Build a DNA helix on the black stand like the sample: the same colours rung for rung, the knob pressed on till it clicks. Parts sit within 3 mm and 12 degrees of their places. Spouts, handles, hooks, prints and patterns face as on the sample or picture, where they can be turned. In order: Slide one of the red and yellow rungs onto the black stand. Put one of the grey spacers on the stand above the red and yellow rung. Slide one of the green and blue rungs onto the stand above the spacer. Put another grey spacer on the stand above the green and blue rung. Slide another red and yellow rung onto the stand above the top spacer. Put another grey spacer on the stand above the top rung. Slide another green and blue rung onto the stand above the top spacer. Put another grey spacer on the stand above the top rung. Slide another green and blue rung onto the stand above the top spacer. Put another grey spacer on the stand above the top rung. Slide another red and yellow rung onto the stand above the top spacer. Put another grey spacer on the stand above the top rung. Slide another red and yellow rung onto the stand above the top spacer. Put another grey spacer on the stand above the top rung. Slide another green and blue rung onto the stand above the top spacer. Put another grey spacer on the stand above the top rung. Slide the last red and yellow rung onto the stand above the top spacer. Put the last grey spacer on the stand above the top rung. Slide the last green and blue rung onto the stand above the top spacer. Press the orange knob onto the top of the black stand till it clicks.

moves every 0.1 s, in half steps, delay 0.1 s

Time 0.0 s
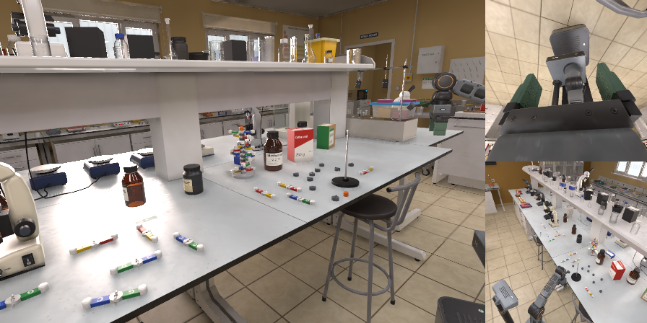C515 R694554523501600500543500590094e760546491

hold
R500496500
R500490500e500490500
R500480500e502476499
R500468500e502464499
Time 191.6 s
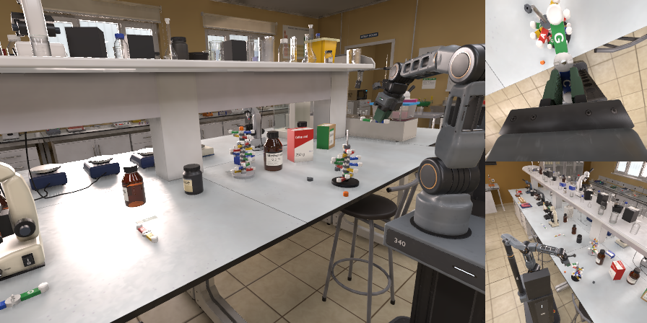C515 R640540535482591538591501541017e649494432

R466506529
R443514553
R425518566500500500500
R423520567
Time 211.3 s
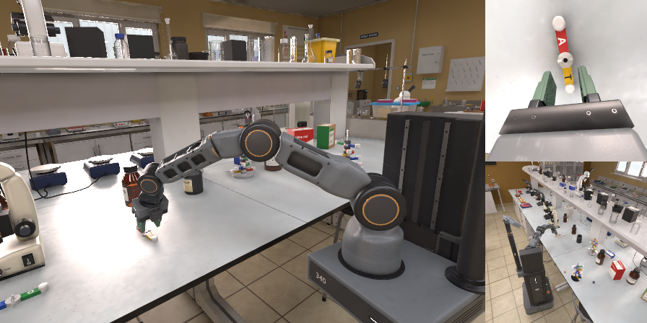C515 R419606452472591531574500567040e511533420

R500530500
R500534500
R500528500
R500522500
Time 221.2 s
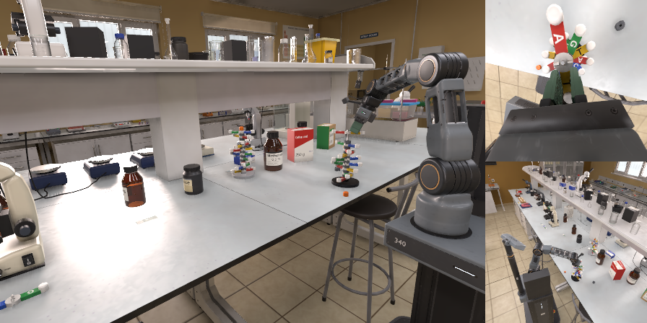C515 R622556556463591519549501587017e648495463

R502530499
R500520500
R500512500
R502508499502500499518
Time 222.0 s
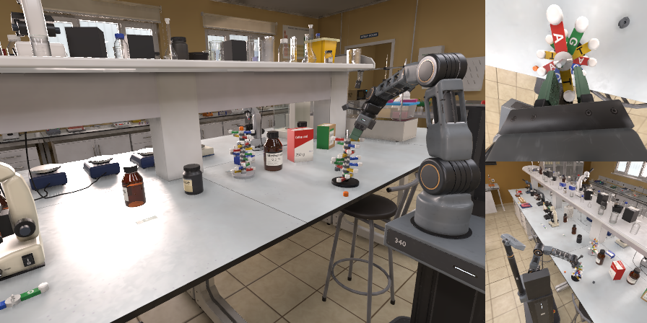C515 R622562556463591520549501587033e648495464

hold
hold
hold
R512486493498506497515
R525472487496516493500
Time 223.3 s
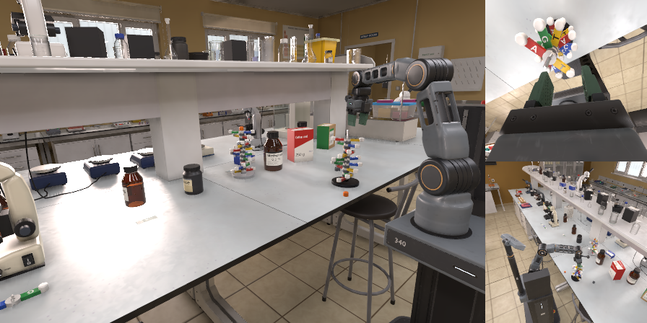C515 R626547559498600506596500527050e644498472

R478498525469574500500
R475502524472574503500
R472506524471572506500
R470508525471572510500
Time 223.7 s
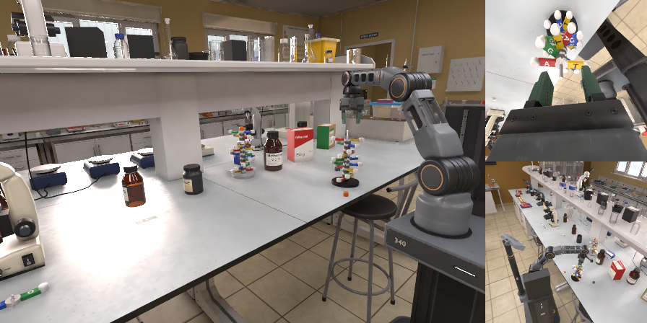C515 R621547564497599485596499473050e641507488

R470510527473572516500
R466508529475572520500
R461508533475572524500
R457510537478572529500
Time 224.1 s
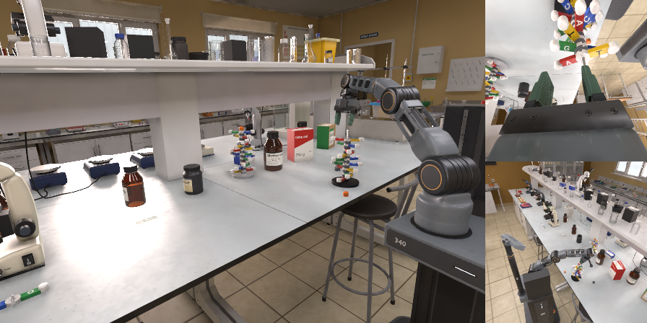C515 R614548570473592473569499428050e640519501

R451512546481568535500
R446512553482568541500
R438514563486566546500
R435512567491560547500
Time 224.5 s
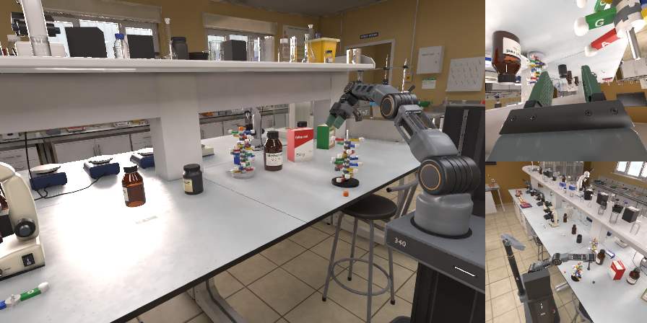C515 R603551581439577482526498404050e643524506

R438510563497552546500
R446510558500544539500
R461508544502534527500
R476506526505522516500
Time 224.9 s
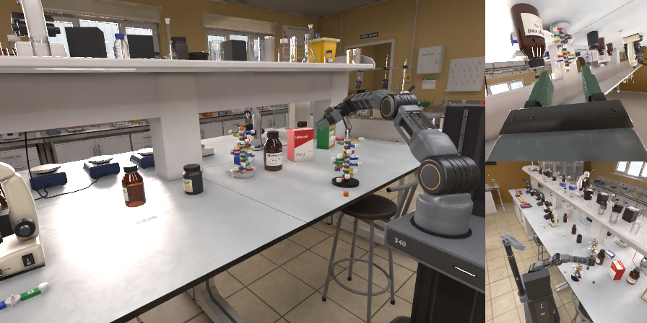C515 R590553593416554505492497400050e643525507

R488502512504512507500
hold
hold
hold
R503500501 B495500497
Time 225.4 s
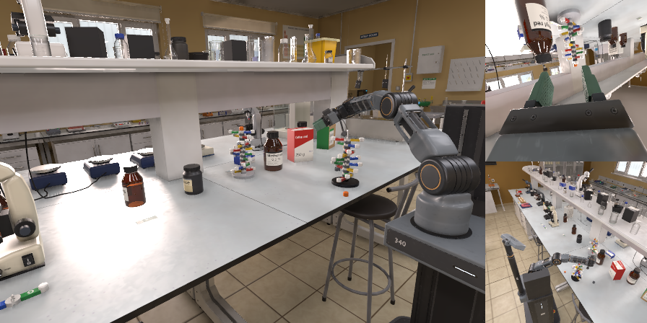C515 R588554596414550513485498401050e642524506

B483500488
R504500502 B468501475
R507500503 B458501466
R506500501 B458501467
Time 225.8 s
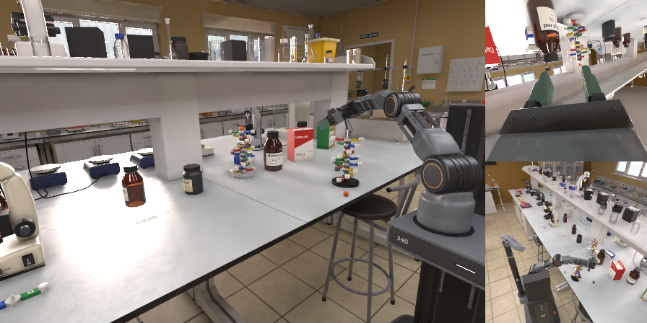C515 R599554602415550516481499402050e650524510

B468501476
B484500487
R493498498
hold
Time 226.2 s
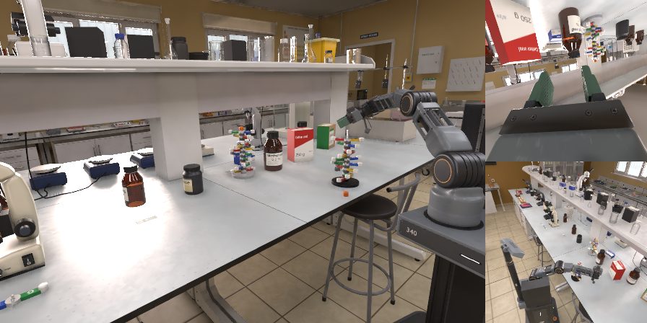C515 R624554613416550522474498404050e667524517

hold
hold
hold
R499500498
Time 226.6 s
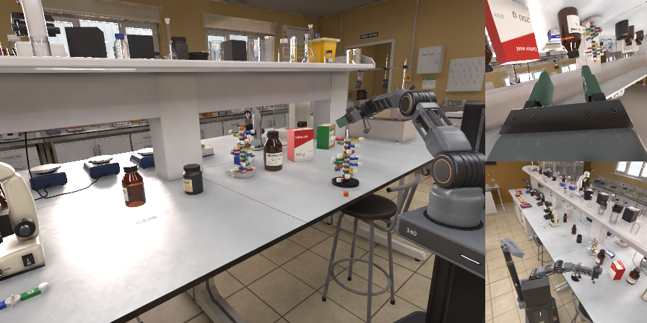C515 R622554612416550522474499403050e666524517

hold
hold
hold
R500518500
R500540500
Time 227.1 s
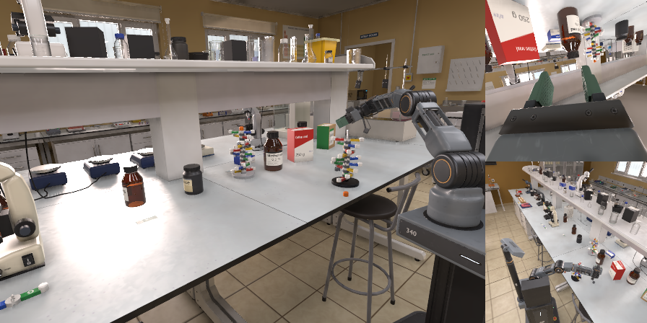C515 R622554612416550522474499403050e666524517

R500570500
R500590497
R500602497
R500606500
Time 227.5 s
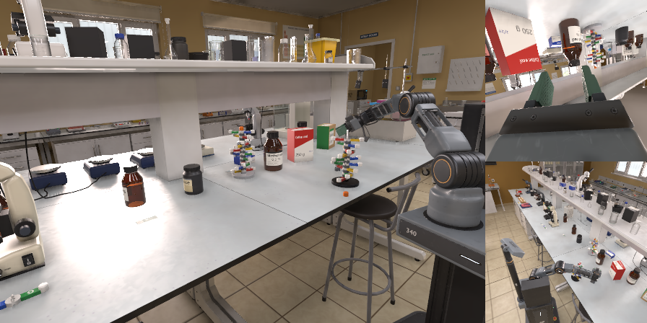C515 R622567612416550522474499403050e666526518

R500610500
R502606499
R500594497
R500580500
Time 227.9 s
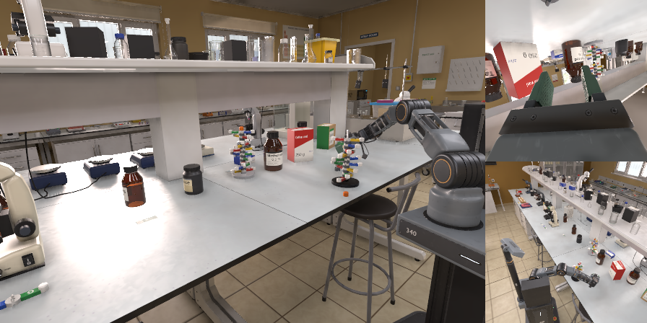C515 R622590612416550522474499403050e666533523

R500556500
R500536500
R502516499
hold
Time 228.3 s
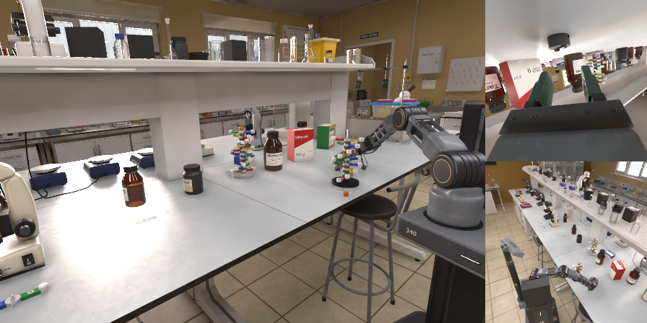C515 R622603612416550522474499403050e666539526

hold
hold
R499514498
R499530498
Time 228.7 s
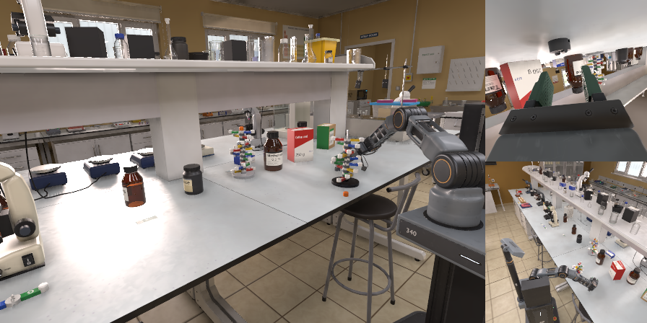C515 R622604612416550522474499403050e666539526

R500534500
R501530502
R500522500
R500516500
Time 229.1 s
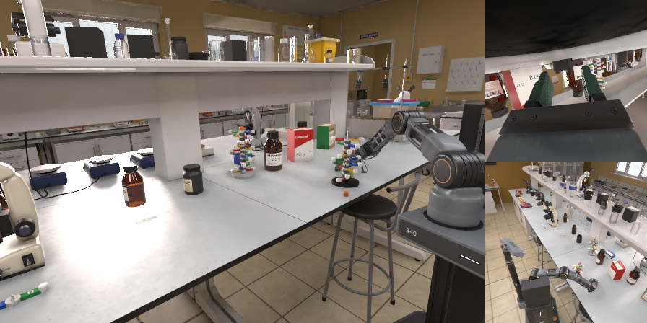C515 R622611612416550522474499403050e666543528

R500508500
hold
hold
R500500500500500500460
R500500500500500500460
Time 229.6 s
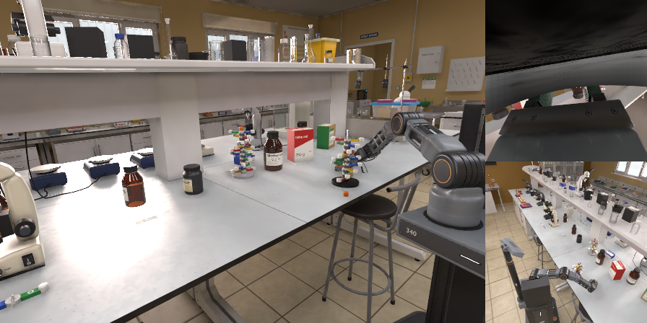C515 R622612612416550522474499403050e666544528

R499500498500500500460
R499500498500500500460
R500500500500500500464
hold
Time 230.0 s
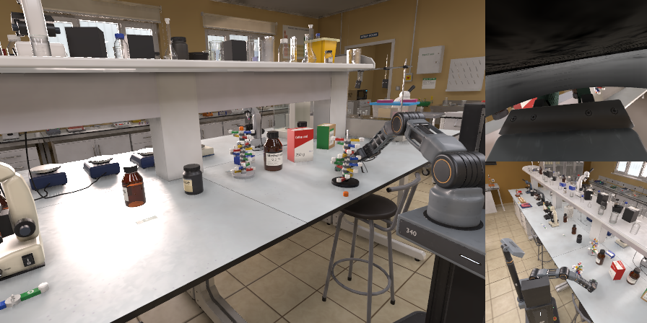C515 R622612612416550522474499403029e666544528

R500496500
R500480500500502500500
R500458497500504500500
R504434482500508500500
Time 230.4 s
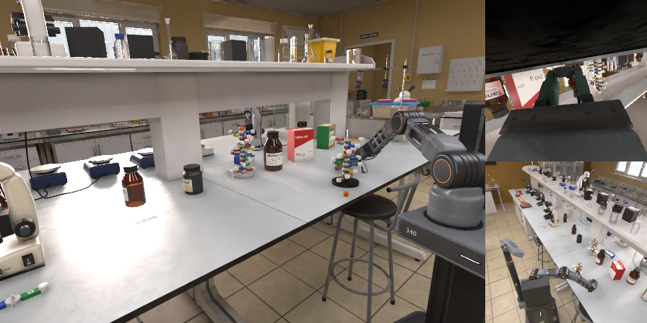C515 R622609612416550523473499404029e666543528

R509420466500514500500
R514416449500518500500
R517416440500518500500
R518418434500518500500
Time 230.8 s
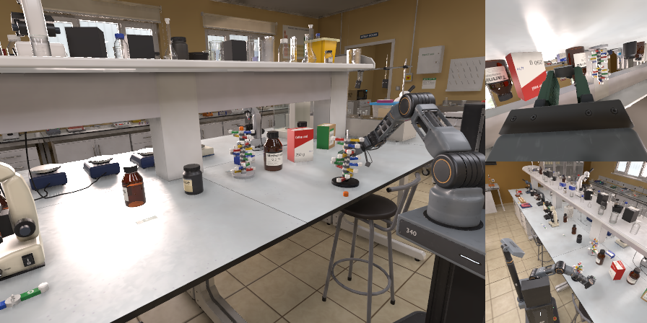C515 R625593604419549532462499407029e666526518

R516418432500520500500
R518420431500520500500
R518420431500520500500
R518420431500522500500
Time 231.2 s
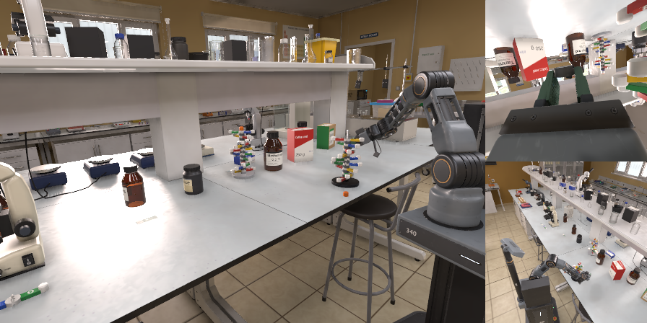C515 R629575589425549544449499414029e667507499

R518420431498522501500
R518420431497520500500
R520418430499520498500
R520418430500520500500
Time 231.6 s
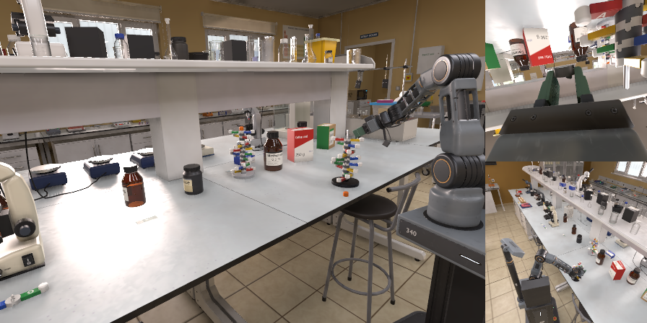C515 R633558574433550555436499423029e667495475

R518420434500520500500
R517428442500518500500
R514440449500518500500
R511456464500514500500
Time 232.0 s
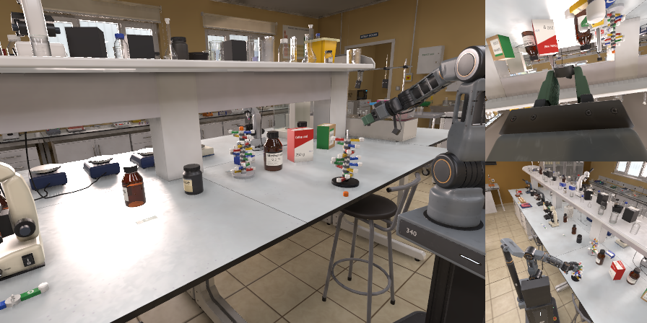C515 R637543560442549564426499433029e667493450

R507472480500512500500
R502490493
hold
hold
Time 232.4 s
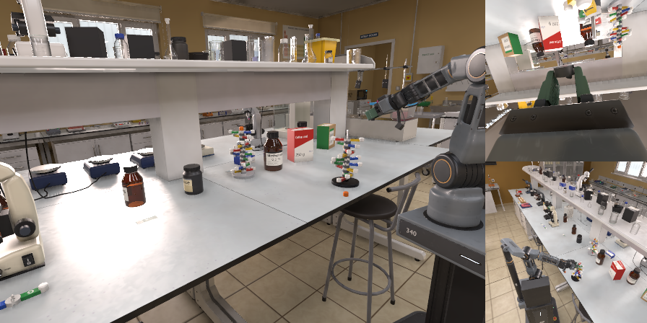C515 R638538556446550568421499439029e667494440

hold
B504500504
B517500513
B532501525
B542501535
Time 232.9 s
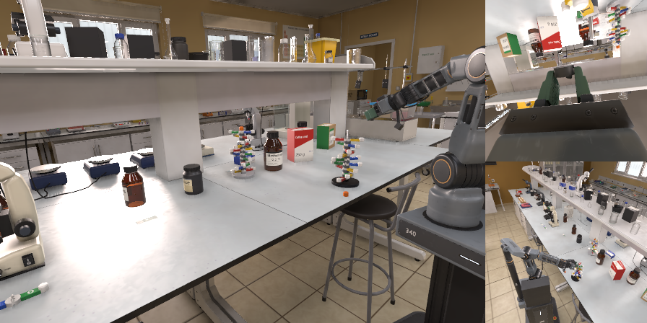C515 R636538555445550568422498438028e665494439

R496498498 B541502535
B532501526
B515501513
hold
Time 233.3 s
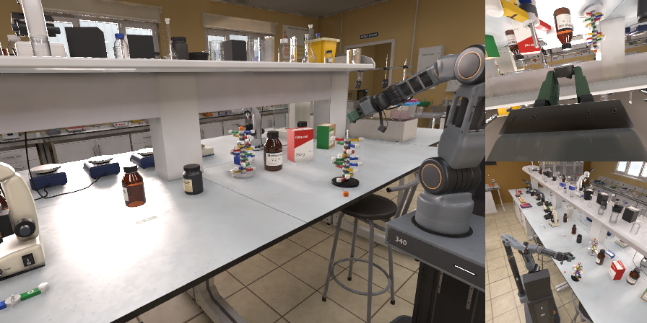C515 R611538543440550563428499431028e652494430

hold
hold
hold
hold
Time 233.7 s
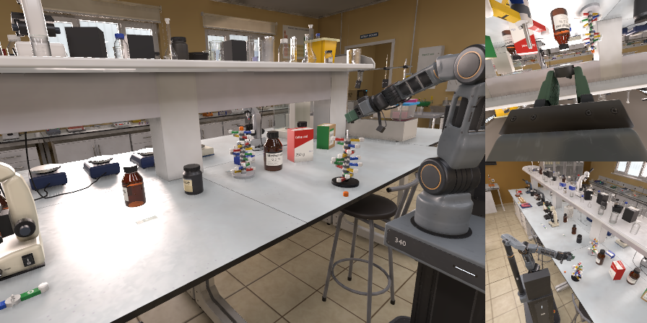C515 R610538542439550562428499430028e652494430

hold
hold
R504504514 B500500500
R508508533
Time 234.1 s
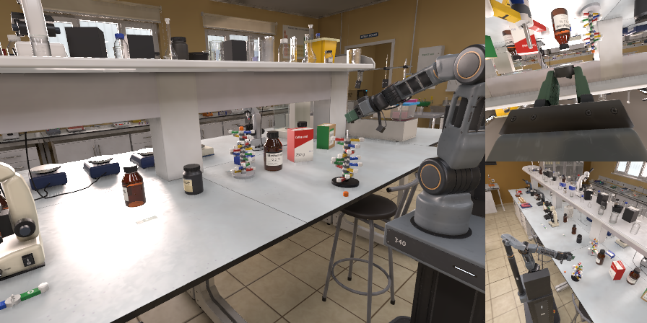C515 R610538542439550562428499431028e652494430

R512514556
R516520570499502498500
R517526567
R514528555500502500500
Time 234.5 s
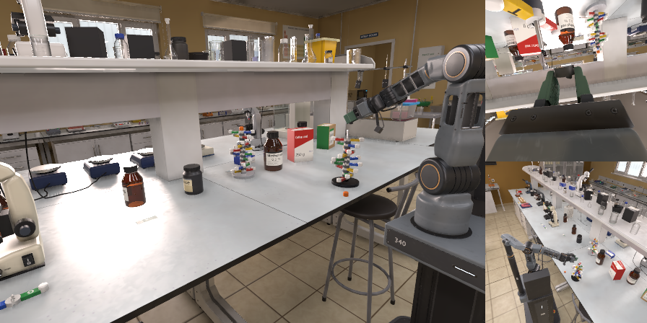C515 R613541553440550562428499431029e650493441

R509526530
R503524510
hold
hold
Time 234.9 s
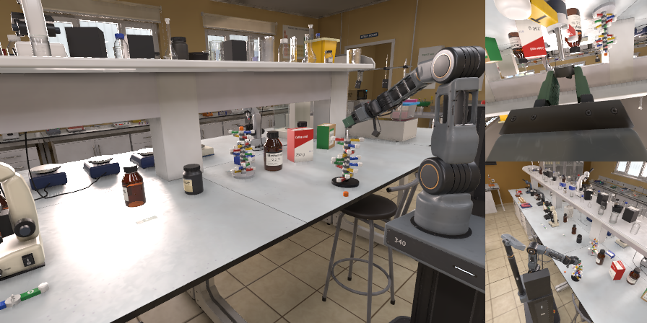C515 R615546561440550563427499431028e650493450

R500500500
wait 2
R499502498
R499504498
R500506500500502500500
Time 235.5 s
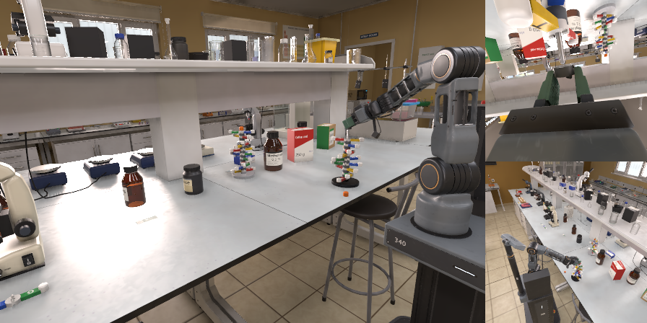C515 R615547560440550563427499431028e650493450

R500510500
R500512500
R500512500
R500510500
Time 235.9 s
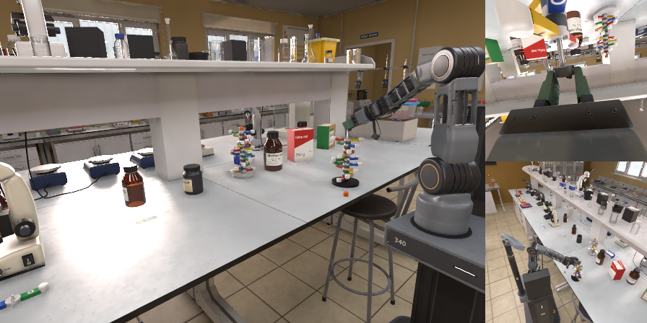C515 R615549560441550563427499432028e649493450

R500508500
R500506500
hold
hold
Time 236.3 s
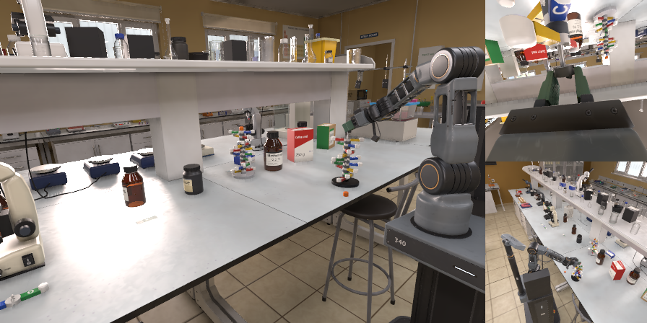C515 R615551560441550563427499432028e649493451

hold
R500514500
R500526500
R500530500
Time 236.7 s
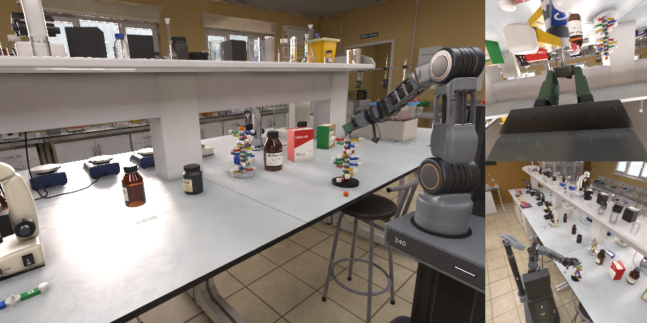C515 R615553560441550563427499432028e649493452

R500524500
R500516500
R500510500500500500517
hold
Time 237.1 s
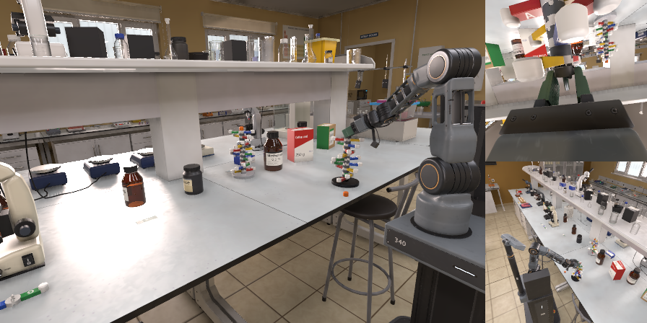C515 R615557561441550563427499432028e649493454

hold
hold
hold
hold
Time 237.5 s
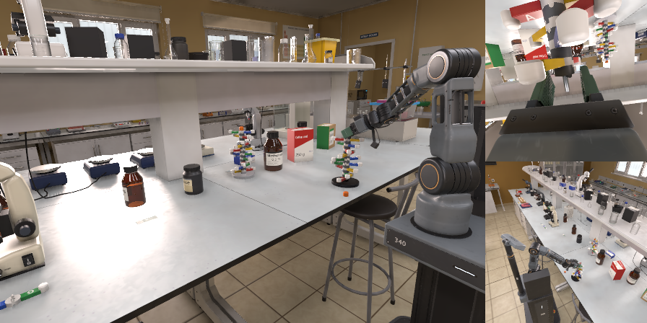C515 R615557561441550563427499432045e649493454

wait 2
R508486486499498498495
R510474470498492497500
R492474444494470494500
R468486424490446487500
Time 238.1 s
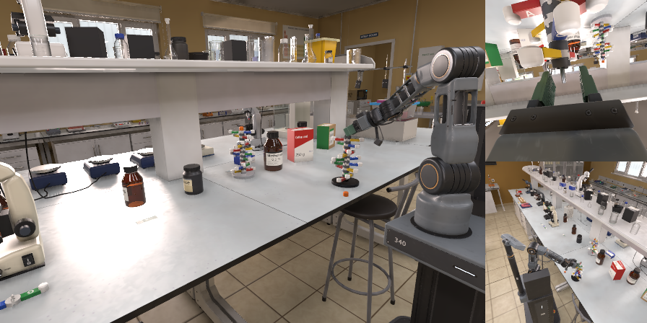C515 R616554556438552559430499428040e650493450

R449498412490432483500
R439506406490424483500
R433512408491422482500
R431514413496420481500
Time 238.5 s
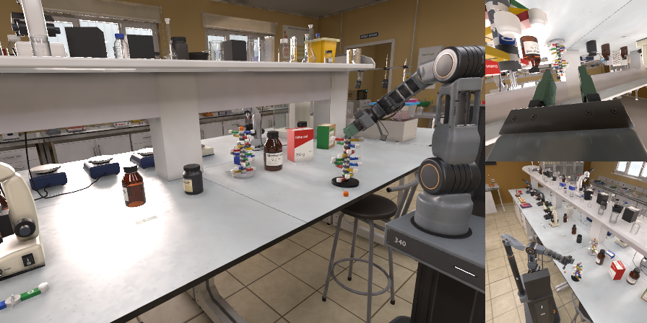C515 R605554537425563521473499404040e650493447

R432516415499420482500
R434516418500422481500
R432518422503420482500
R432520426506420482500
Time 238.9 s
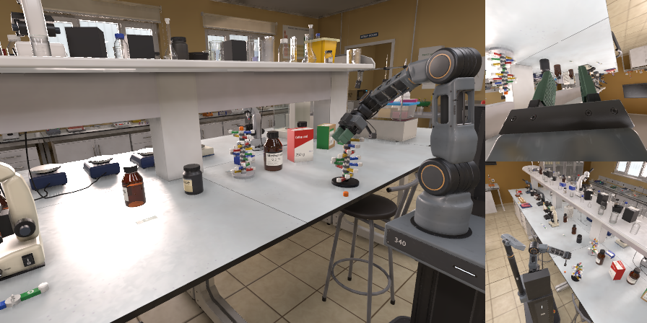C515 R592557519436574480529499404040e648493452

R434520430510422485500
R435520434512422486500
R433522440515422486500
R433524447516422488500
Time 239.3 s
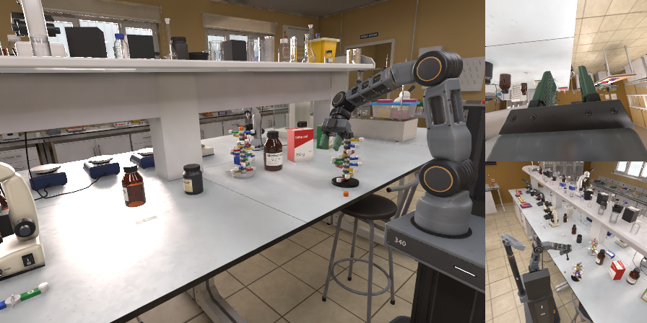C515 R578562505464583457576499435040e641494458

R432524450518422491500
R434524453520424495500
R432524457522424498500
R430526461523424500500
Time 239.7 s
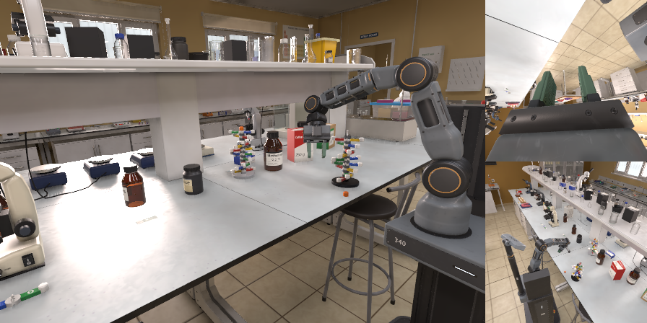C515 R564567494495590458599499487040e630498463

R428526462523424503500
R426526463522426505500
R423526462522424510500
R421528461520426514500
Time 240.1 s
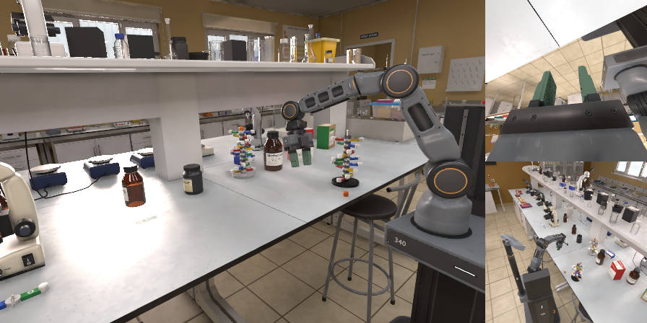C515 R549572486512596476590499543040e617502462

R418528461519426516500
R416528457517426520500
R414528454513426522500
R413528452512428523500
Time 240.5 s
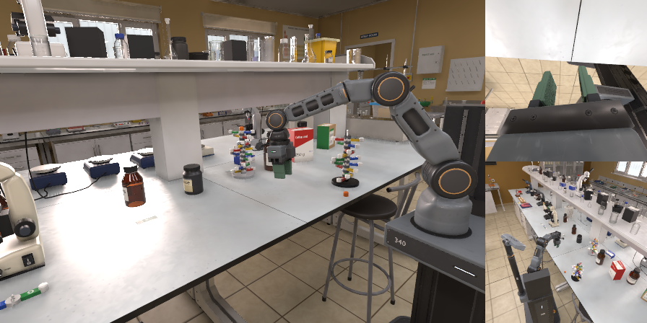C515 R531579477508600495554500584040e607507458

R410528451509428527500
R408526448505428527500
R409524445500430528500
R409526443497430530500
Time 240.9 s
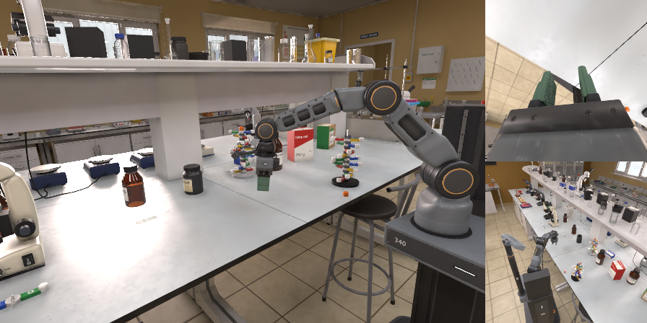C515 R512584466490599500502500600040e599512453

R414526442493432530500
R418524445490434527500
R430520453488442523500
R445514463487452522500
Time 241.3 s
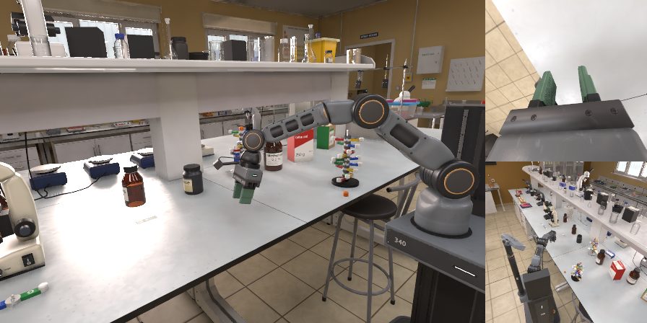C515 R494590453474595485453501588040e590521452

R465506477489466516500
R481502488490478511500
R493502497494490506500
R498500501
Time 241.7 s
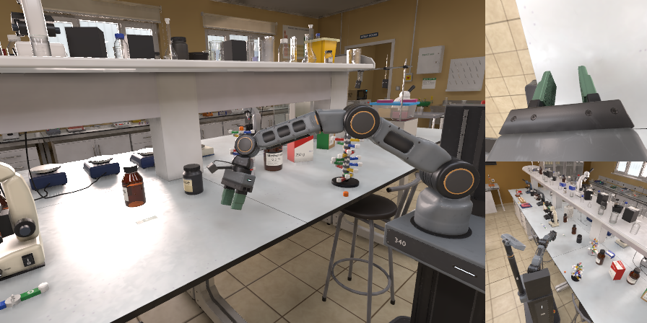C515 R487592448470591472434501575040e584529453

hold
hold
hold
B504500500
B511500500
